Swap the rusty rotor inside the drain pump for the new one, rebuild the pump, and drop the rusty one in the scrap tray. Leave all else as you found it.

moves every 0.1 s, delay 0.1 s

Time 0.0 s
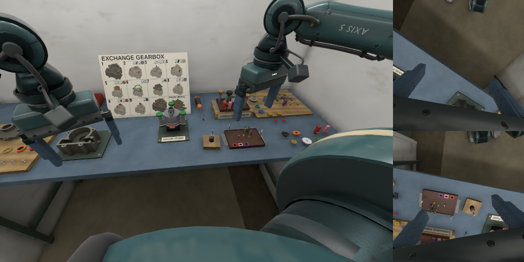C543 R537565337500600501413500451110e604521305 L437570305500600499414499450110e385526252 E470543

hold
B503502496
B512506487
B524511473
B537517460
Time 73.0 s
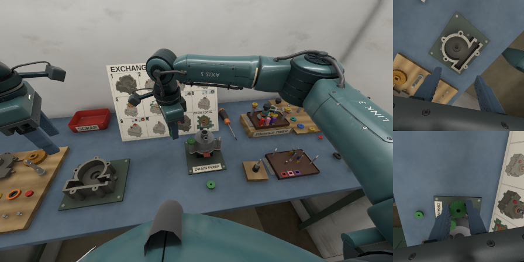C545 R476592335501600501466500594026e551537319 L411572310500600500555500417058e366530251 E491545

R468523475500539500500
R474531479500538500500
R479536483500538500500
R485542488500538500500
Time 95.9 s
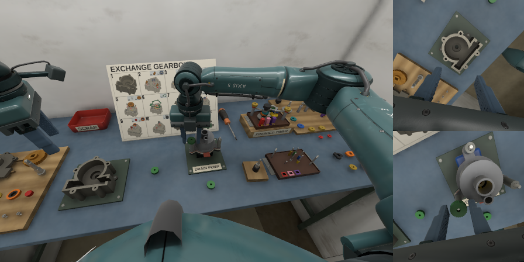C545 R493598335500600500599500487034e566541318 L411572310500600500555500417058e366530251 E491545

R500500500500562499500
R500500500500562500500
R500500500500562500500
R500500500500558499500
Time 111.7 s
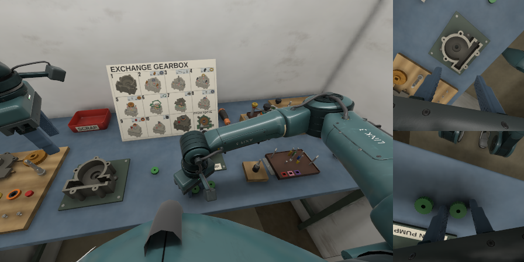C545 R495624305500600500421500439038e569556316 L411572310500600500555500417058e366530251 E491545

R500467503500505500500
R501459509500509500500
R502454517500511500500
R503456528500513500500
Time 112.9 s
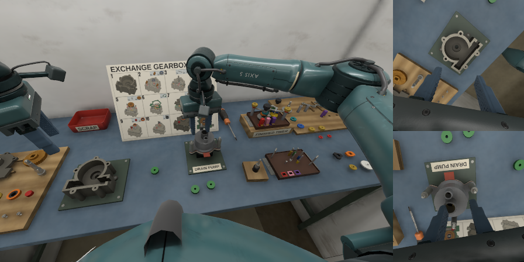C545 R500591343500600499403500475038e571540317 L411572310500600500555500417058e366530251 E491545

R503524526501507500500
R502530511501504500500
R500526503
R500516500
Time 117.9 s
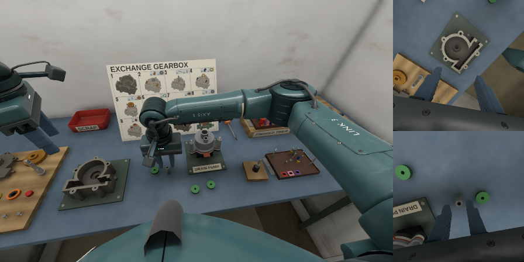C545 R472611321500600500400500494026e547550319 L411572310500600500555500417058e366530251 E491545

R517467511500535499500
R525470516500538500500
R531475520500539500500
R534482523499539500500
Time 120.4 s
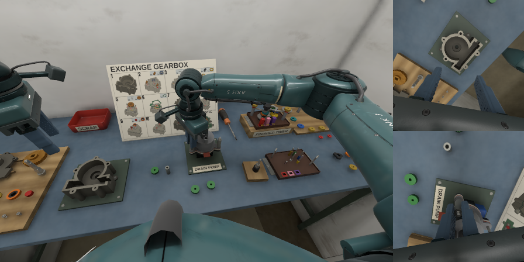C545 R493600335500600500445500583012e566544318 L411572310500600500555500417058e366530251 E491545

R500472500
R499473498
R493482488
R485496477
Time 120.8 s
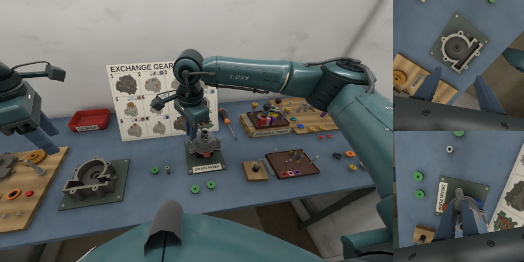C545 R493590334500600500445500583012e566539318 L411572310500600500555500417058e366530251 E491545

R480512469
R478524466
R480534467
R483540472500500500500
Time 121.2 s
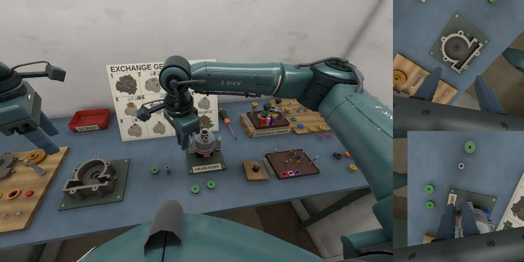C545 R485593323500600500445500583012e560541319 L411572310500600500555500417058e366530251 E491545

R488544479
R491545486
R495539492
R498530497
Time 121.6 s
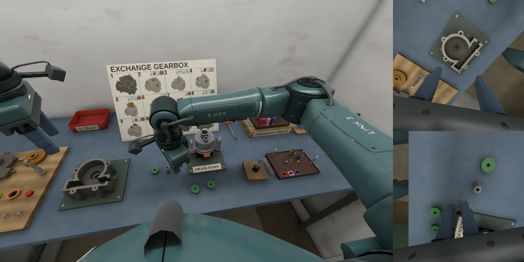C545 R479610314500600500445500583012e554550319 L411572310500600500555500417058e366530251 E491545

R500519500
R501511500
R500505500
hold
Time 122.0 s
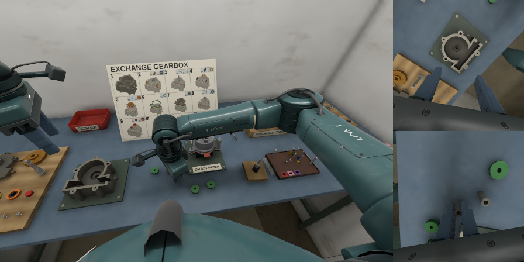C545 R479620313500600500445500583012e553555318 L411572310500600500555500417058e366530251 E491545

hold
R500500500500500500514
R500499500
R500495500
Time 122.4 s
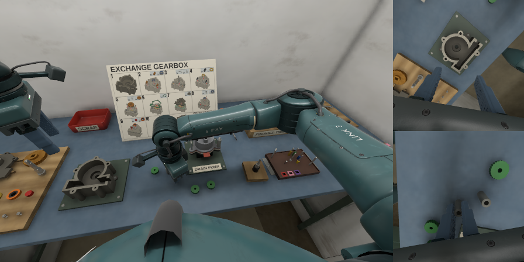C545 R479620313500600500445500583015e553555318 L411572310500600500555500417058e366530251 E491545

R500491500
R500487500
R500484501500501500500
R500477501500505500500
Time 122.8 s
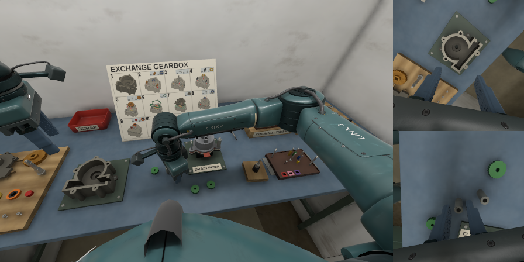C545 R479617313500600500445500583026e554553318 L411572310500600500555500417058e366530251 E491545

R502470501500510500500
R506461504500515500500
R512457508500520499500
R521460515500523499500
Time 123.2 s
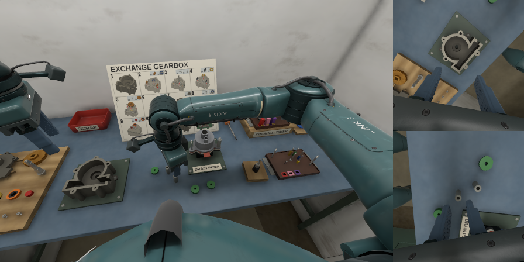C545 R480605314500600500456500590026e555548319 L411572310500600500555500417058e366530251 E491545

R530469521499523500500
R538482525499521500500
R542493528500519500500
R543499529500518499500
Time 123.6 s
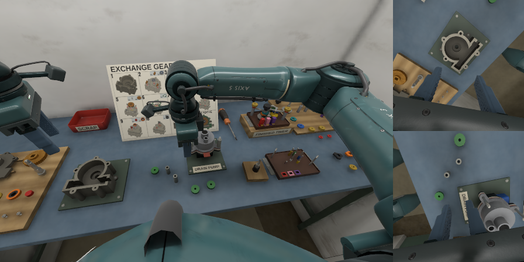C545 R492591321500600500487500599026e567541318 L411572310500600500555500417058e366530251 E491545

R543501529500518499500e536498490
R542503529500519500500e533498488
R539507527500518500500
R527518518500514499500
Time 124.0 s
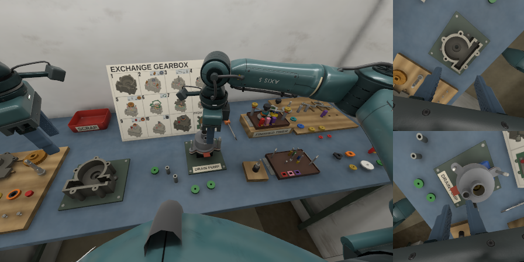C545 R510591333500600500513500599026e582541313 L411572310500600500555500417058e366530251 E491545

R512528508500509499500
R503528502
R501521500501502500500
R500511500
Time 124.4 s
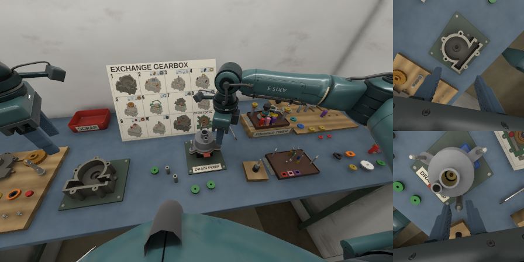C545 R517601338500600499528501596026e587545311 L411572310500600500555500417058e366530251 E491545

hold
hold
hold
R500500500500500500474
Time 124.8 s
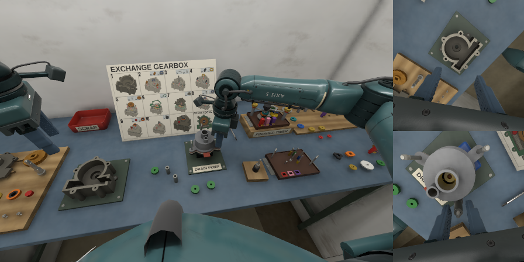C545 R517603338500600500529500596026e587546311 L411572310500600500555500417058e366530251 E491545

hold
hold
hold
hold
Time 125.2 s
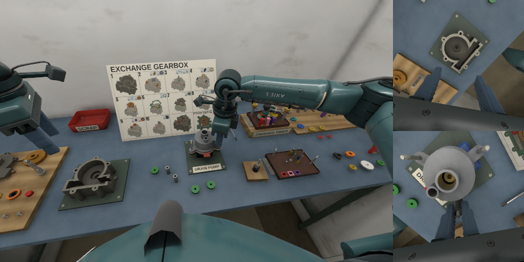C545 R517603338500600500529500596012e587546311 L411572310500600500555500417058e366530251 E491545

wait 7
R499492500
R499484500
R500478500
R500475500
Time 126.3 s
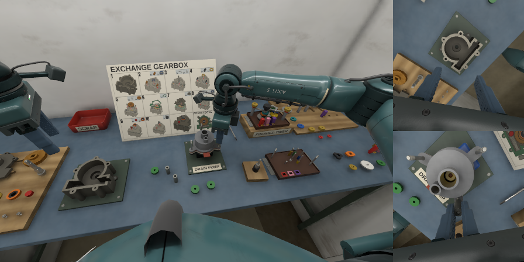C545 R517599338500600500529500596012e587545311 L411572310500600500555500417058e366530251 E491545

R500472500
R498472498
R489479488
R478488476
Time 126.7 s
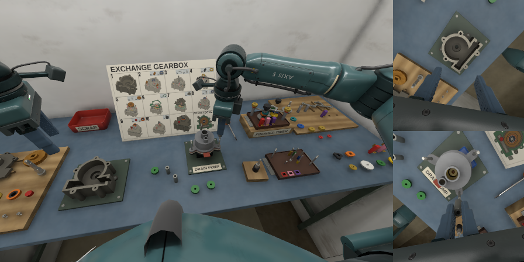C545 R516588338500600500529500596012e587540311 L411572310500600500555500417058e366530251 E491545

R468500466
R464510462
R463518460e470506511
R464522461e467506510
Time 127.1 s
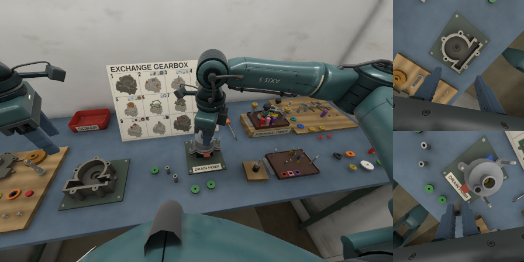C545 R503589324500600500529499596012e579540315 L411572310500600500555500417058e366530251 E491545

R465527462
R468532465
R473539470
R478545476
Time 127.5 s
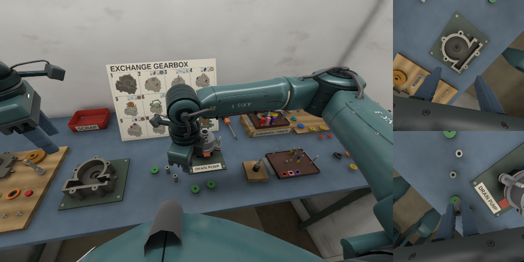C545 R489601309500600500529500596012e565543318 L411571310500600500555500417058e366530251 E491545

R486543485
R493535493
R498524498
R500514500
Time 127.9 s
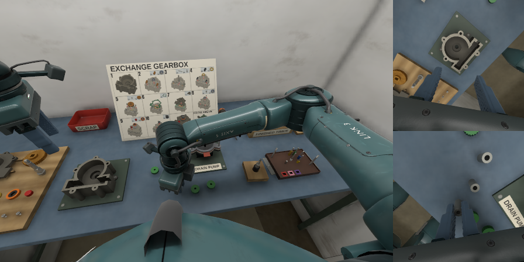C545 R483617303500600500529500596012e557553318 L411571310500600500555500417058e366530251 E491545

R501506501
hold
hold
R500501500499500499526
R500499500
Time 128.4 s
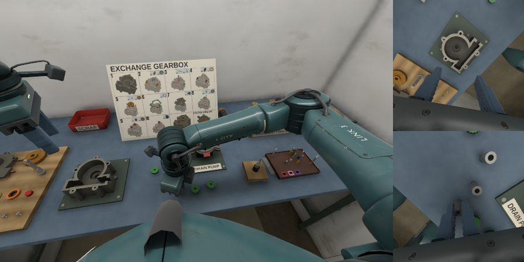C545 R483619303500600500528500596012e557555318 L411571310500600500555500417058e366530251 E491545

R500494500
R500489500
R500487500
R500485501
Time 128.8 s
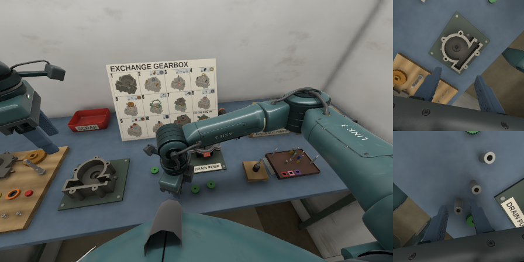C545 R483617303500600499528500596038e557554318 L411571310500600500555500417058e366530251 E491545

R501478501500505500500
R501469502500512500500
R502460504500519500500
R504454508500523500500
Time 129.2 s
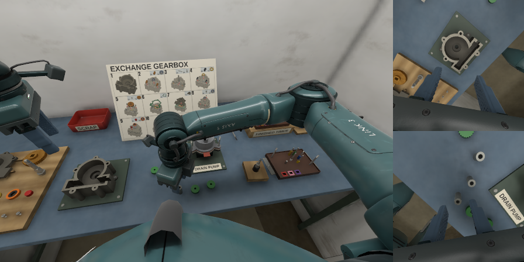C545 R484608303500600500536500593038e557550319 L411571310500600500555500417058e366530251 E491545

R508454516500527500500
R512459525500529499500
R517473535500528499500
R521486542500525500500
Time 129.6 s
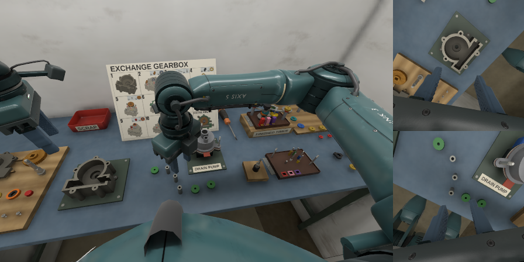C545 R487590310500600500567500574038e562541319 L411571310500600500555500417058e366530251 E491545

R524496546500523500500
R524499547500522500500
R524501546500522499500
R522505544501522499500
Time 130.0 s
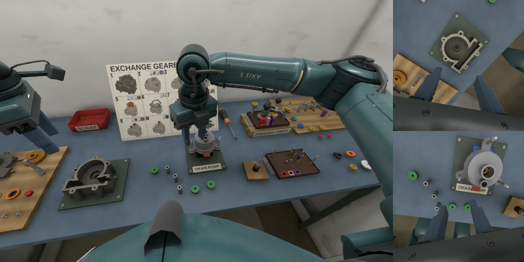C545 R496586328499600499589501546038e571539317 L411571310500600500555500417058e366530251 E491545

R517517533501521500500
R510529519501518500500
R504530507500511500500
R500522502
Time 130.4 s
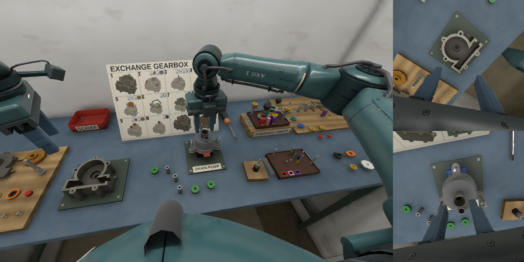C545 R504592342500600500598500518038e575542316 L411571310500600500555500417058e366530251 E491545

R499512500
hold
hold
hold
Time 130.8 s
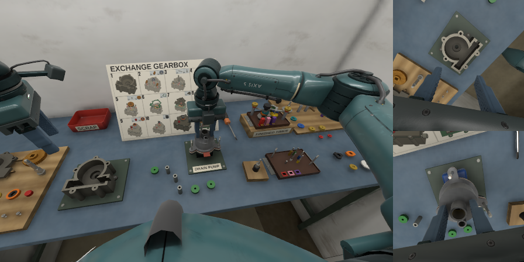C545 R504598342500600500599500515038e575545316 L411571310500600500555500417058e366530251 E491545

R500500500500500500462
hold
hold
hold
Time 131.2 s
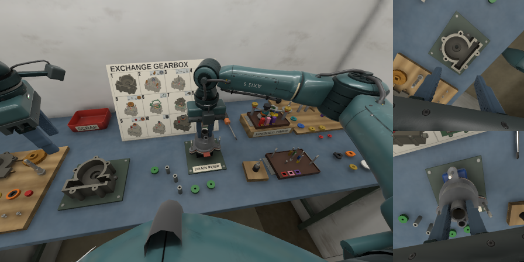C545 R504598342500600500599500515026e575545316 L411571310500600500555500417058e366530251 E491545

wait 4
R500493500
R500486500
R500481500
R500482500
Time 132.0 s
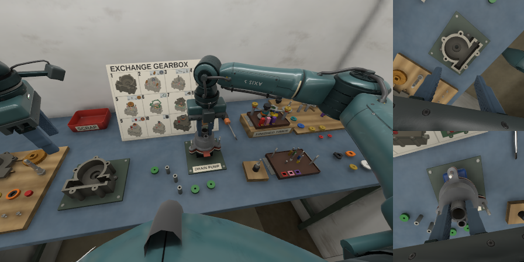C545 R504596342499600500599501515025e575544316 L411571310500600500555500417058e366530251 E491545

R500481500
R500482500
R500482500
R500485500
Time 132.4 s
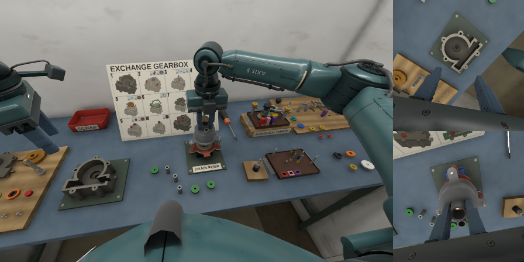C545 R504588342499600500599501515025e574540316 L411571310500600500555500417058e366530251 E491545

R500491500
hold
R500499500
hold
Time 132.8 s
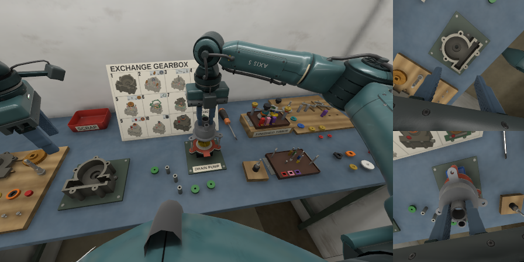C545 R504584342500600500599500515025e574538316 L411571310500600500555500417058e366530251 E491545

R501498500 L502500501
R508491501 L514502505502500496500
R518485503 L528504510505500492500
R534488505 L542505514508500489500
R548495506e537495485 L552506518509500486500
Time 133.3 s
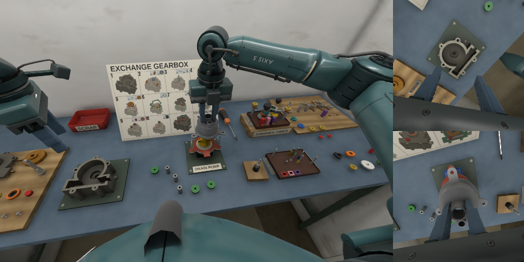C545 R507581343500600500599500515025e577537315 L417572312506600503555500417058e367530253 E491545

R556499507 L557506520510500485500
R557501507 L558506520510500485500e508502519
R555507507 L557505520511500484500
R551515507 L557505520511500484500
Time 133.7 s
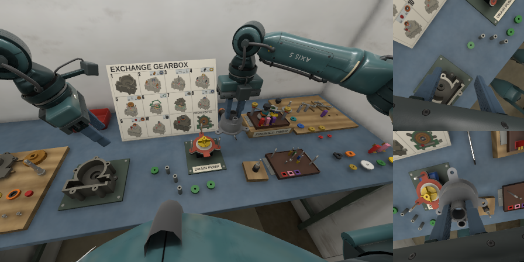C545 R529580345499600500599501515025e593536308 L439575320525595517555500417058e370532261 E491545

R541530506 L556506521510500484500
R530543504 L556506521510500484500
R519551502 L556507521511500484500
R511552501 L556508520511500484500e517515524
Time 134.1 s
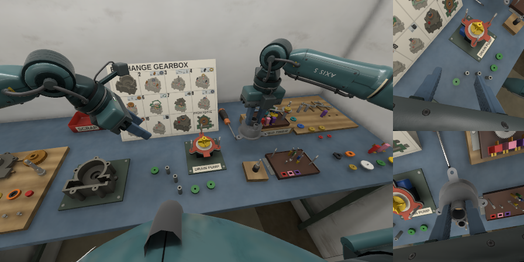C545 R546591347500600499599501515025e604542300 L463578328545584529555500417058e375536271 E491545

R505546500 L555510520511500484500
R503536500 L554512520511500483500
R501523500 L552516519511500483500
R500513500 L547519518511500484500
